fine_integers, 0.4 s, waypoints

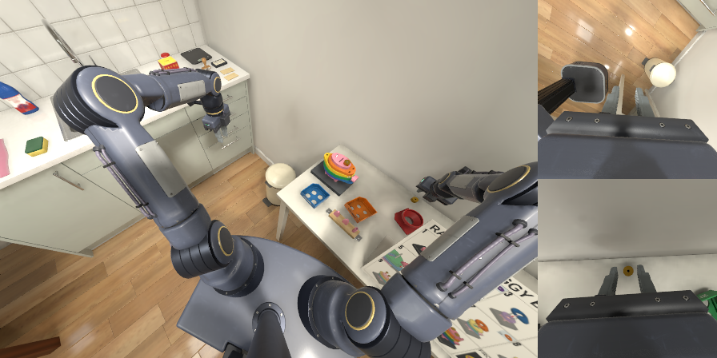R 605 -460 76, 43 -21 -88, -44 -90 0, 34. L 469 400 219, 0 0 -100, 100 0 0, 29. Base. Camera 38 25 749, 49 20 -85, 37 -93 0
60513,-45968,7648,28670,-6590,7341,3441,46908,39982,21949,-22205,-22203,47,2854,0,0,0

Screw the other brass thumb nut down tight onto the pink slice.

60449,-45802,1668,28621,-6712,7317,3441,46912,40006,21943,-22208,-22208,51,2854,3,7,1
